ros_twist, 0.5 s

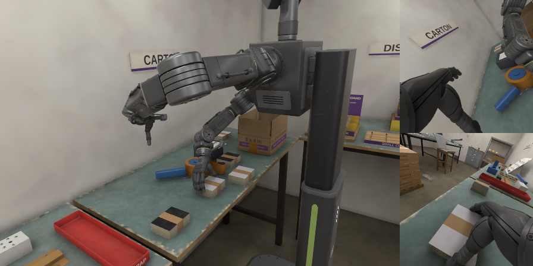R 269 181 24, -35 -5 -93, -8 100 -3, 81, tips 13 -17 99, 18 94 101, 3 94 102, -10 95 99, -24 88 85. L 434 314 250, 22 -27 -94, -60 72 -35, 81, tips 12 29 91, 18 -107 92, 3 -108 94, -11 -108 90, -25 -103 72. Base. Camera -259 926 531, 58 -76 -30, -80 -59 -4

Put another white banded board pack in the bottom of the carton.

right_twist: {linear: {x: 0.001, y: -0.001, z: 0.011}, angular: {x: 0.00, y: 0.00, z: 0.00}}
right_gripper: {position: 0.081}
right_thumb: {thumb_x: -0.001, thumb_y: 0.004, thumb_z: 0.000}
right_index: {index_x: -0.002, index_y: -0.004, index_z: 0.002}
right_middle: {middle_x: 0.000, middle_y: -0.004, middle_z: 0.002}
right_ring: {ring_x: -0.002, ring_y: -0.001, ring_z: -0.001}
right_little: {little_x: 0.000, little_y: 0.000, little_z: 0.000}
left_twist: {linear: {x: 0.000, y: 0.000, z: 0.000}, angular: {x: 0.00, y: 0.00, z: 0.00}}
left_gripper: {position: 0.081}
left_thumb: {thumb_x: 0.000, thumb_y: 0.000, thumb_z: 0.000}
left_index: {index_x: 0.000, index_y: 0.000, index_z: 0.000}
left_middle: {middle_x: 0.000, middle_y: 0.000, middle_z: 0.000}
left_ring: {ring_x: 0.000, ring_y: 0.000, ring_z: 0.000}
left_little: {little_x: 0.000, little_y: 0.000, little_z: 0.000}
cmd_vel: {linear: {x: 0.000, y: 0.000}, angular: {z: 0.000}}
